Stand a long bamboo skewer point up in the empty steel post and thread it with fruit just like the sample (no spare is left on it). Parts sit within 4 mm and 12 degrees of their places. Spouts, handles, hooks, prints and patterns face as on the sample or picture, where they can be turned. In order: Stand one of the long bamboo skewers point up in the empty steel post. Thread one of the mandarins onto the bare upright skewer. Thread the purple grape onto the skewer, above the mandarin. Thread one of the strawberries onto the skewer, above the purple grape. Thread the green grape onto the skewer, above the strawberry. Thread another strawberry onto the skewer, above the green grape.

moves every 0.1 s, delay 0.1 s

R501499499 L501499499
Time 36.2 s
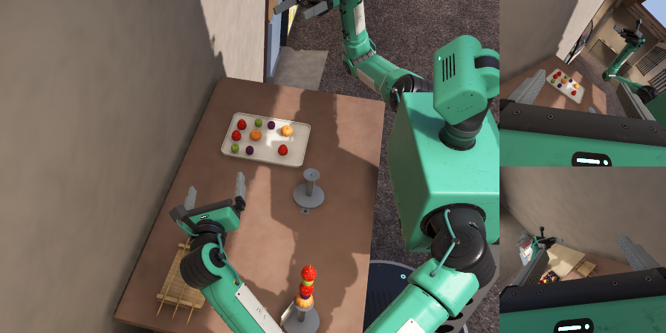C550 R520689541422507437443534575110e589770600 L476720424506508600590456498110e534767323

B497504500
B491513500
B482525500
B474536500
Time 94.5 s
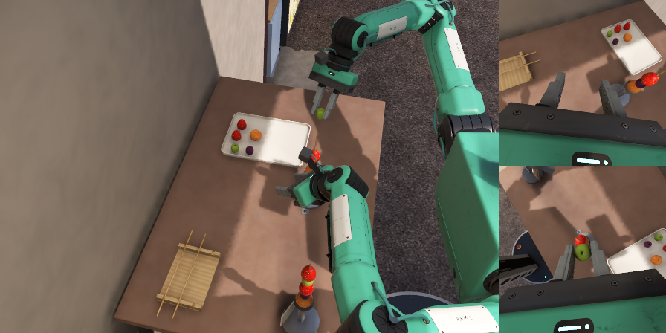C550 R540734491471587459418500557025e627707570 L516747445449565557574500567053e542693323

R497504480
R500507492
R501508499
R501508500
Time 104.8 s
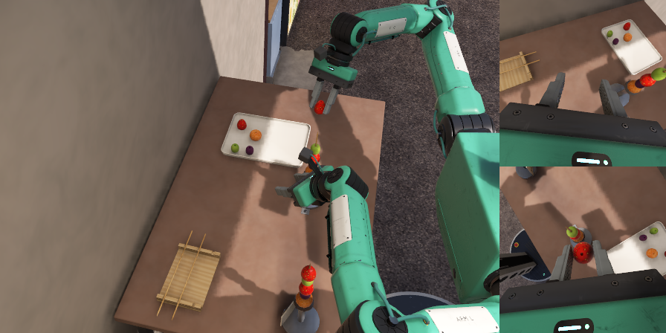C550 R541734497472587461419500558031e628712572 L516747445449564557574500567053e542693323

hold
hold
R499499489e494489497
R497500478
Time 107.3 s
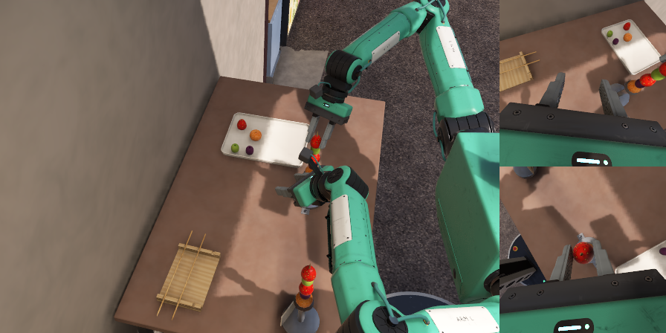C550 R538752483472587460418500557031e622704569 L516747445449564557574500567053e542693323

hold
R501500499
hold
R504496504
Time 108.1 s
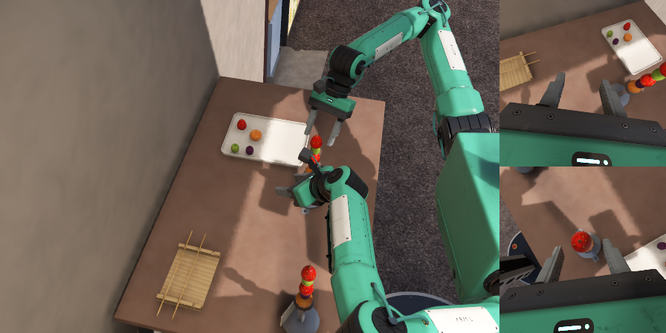C550 R542750488472587460418500557060e626713572 L516747445449564557574500567053e542693323

R528475538e506571502
R527475536500500499500e502555498
R526475534e500536496
R522478528
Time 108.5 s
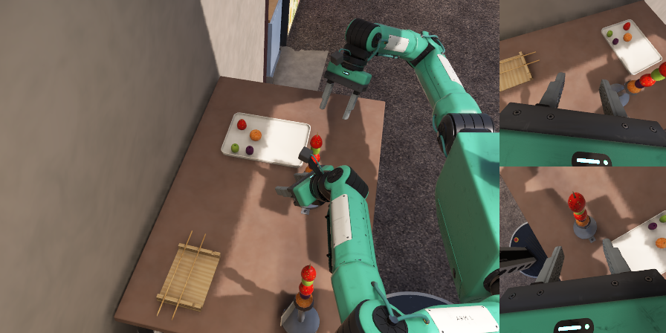C550 R553740504471587460418500558060e630744573 L516747445449565557574500567053e542693323

R517482521
R511489513
R505494505
R502498500
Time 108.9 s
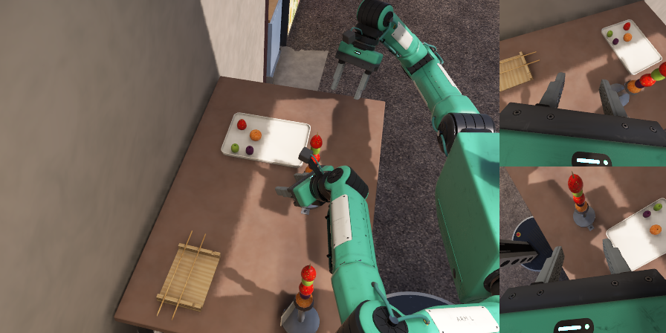C550 R560733514472587460418500558060e629751572 L516747445449564557574500567053e542693323

hold
hold
hold
hold
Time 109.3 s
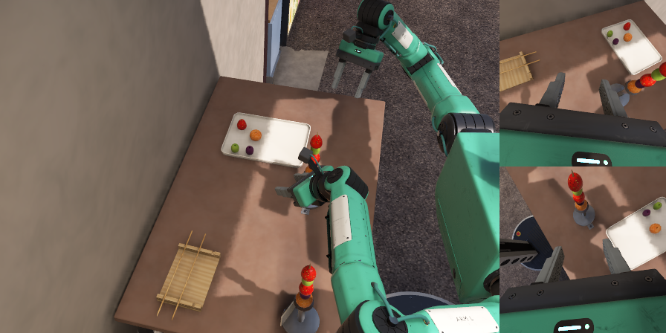C550 R560733514472587460418500558060e629751572 L516747445449565557574500567053e542693323

hold
hold
hold
hold
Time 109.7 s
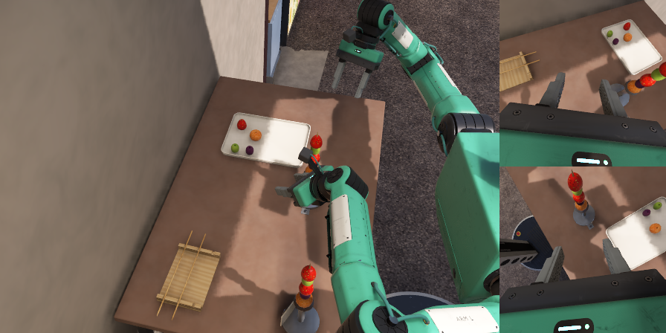C550 R560733514472587460418500558060e630751572 L516747445449565557574500567053e542693323

hold
hold
hold
hold
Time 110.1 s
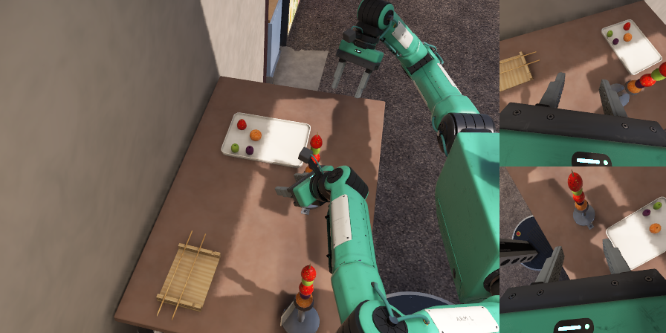C550 R560733514472587460418500558060e630751572 L516747445449565557574500567053e542693323

done
